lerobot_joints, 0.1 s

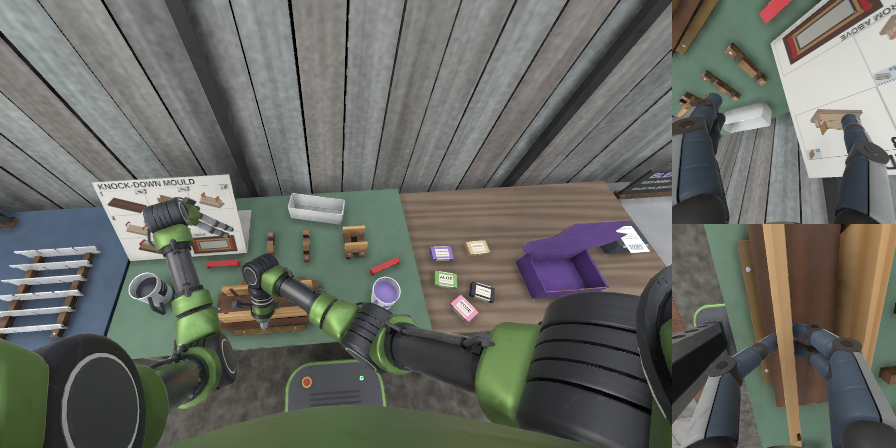R joints -52 22 56 32 -95 46, 333 207 904, 7 15 -99, 100 1 7, 7, tips 0 -12 144, 12 13 146, -12 13 146. L joints 20 7 100 -2 -60 -141, 597 362 1066, 32 -27 -91, 64 76 0, 126, tips 0 75 145, 12 -74 147, -12 -74 147. Torso joints 834. Base. Camera 102 -2 1824, 51 -4 -86, -7 -100 0
{"right_j1.pos": -52.2, "right_j2.pos": 21.6, "right_j3.pos": 55.7, "right_j4.pos": 32.2, "right_j5.pos": -95.2, "right_j6.pos": 46.1, "right_grip.pos": 6, "right_thumb_x.pos": 0.0, "right_thumb_y.pos": -11.7, "right_thumb_z.pos": 144.2, "right_index_x.pos": 11.5, "right_index_y.pos": 12.8, "right_index_z.pos": 145.9, "right_middle_x.pos": -11.5, "right_middle_y.pos": 12.7, "right_middle_z.pos": 146.0, "left_j1.pos": 20.3, "left_j2.pos": 7.1, "left_j3.pos": 99.5, "left_j4.pos": -2.3, "left_j5.pos": -60.5, "left_j6.pos": -140.8, "left_grip.pos": 100, "left_thumb_x.pos": 0.0, "left_thumb_y.pos": 75.2, "left_thumb_z.pos": 145.4, "left_index_x.pos": 11.5, "left_index_y.pos": -74.1, "left_index_z.pos": 146.5, "left_middle_x.pos": -11.5, "left_middle_y.pos": -74.1, "left_middle_z.pos": 146.5, "t1.pos": 834.1, "forward.pos": 0.0, "left.pos": 0.0, "turn_left.pos": 0.0}

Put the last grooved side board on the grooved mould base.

{"right_j1.pos": -52.2, "right_j2.pos": 22.0, "right_j3.pos": 54.3, "right_j4.pos": 32.1, "right_j5.pos": -94.3, "right_j6.pos": 45.5, "right_grip.pos": 0, "right_thumb_x.pos": 0.0, "right_thumb_y.pos": 14.5, "right_thumb_z.pos": 130.1, "right_index_x.pos": 11.5, "right_index_y.pos": -13.0, "right_index_z.pos": 132.0, "right_middle_x.pos": -11.5, "right_middle_y.pos": -13.1, "right_middle_z.pos": 132.1, "left_j1.pos": 20.3, "left_j2.pos": 7.0, "left_j3.pos": 99.6, "left_j4.pos": -2.3, "left_j5.pos": -60.5, "left_j6.pos": -140.8, "left_grip.pos": 100, "left_thumb_x.pos": 0.0, "left_thumb_y.pos": 75.2, "left_thumb_z.pos": 145.4, "left_index_x.pos": 11.5, "left_index_y.pos": -74.1, "left_index_z.pos": 146.5, "left_middle_x.pos": -11.5, "left_middle_y.pos": -74.1, "left_middle_z.pos": 146.5, "t1.pos": 834.2, "forward.pos": 0.0, "left.pos": -0.1, "turn_left.pos": 0.0}
